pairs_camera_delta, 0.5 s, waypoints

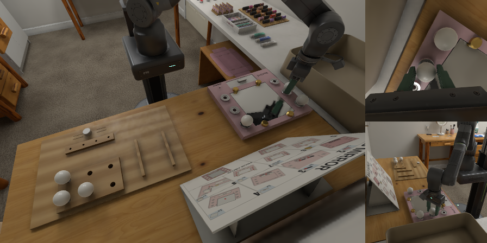R 430 -140 694, 2 59 81, -56 68 -48, 44. Base. Camera 553, -3 -59 -81

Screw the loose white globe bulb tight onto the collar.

position x=-1 y=+0 z=+0 rotation rx=-0.3 ry=-1.1 rz=-2.5 grip=-11 | base forward=+0 left=+0 turn_left=+0.0
